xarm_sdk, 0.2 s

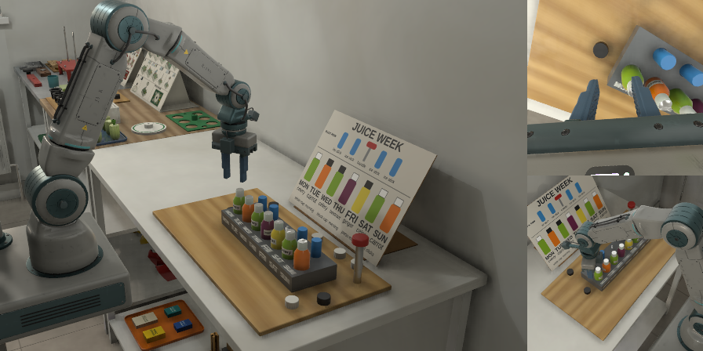R 524 72 983, 1 0 -100, 53 -85 0, 40. Base. Camera -107 -1207 1576, 45 80 -38, 87 -49 1
arm.set_servo_cartesian([524.1, 71.6, 982.7, 179.9, -0.6, 31.8])
arm.set_gripper_position(309)
base.move(0.0, 0.0, 0.0)

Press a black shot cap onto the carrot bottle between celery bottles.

arm.set_servo_cartesian([525.0, 78.6, 980.6, 179.9, -0.6, 40.8])
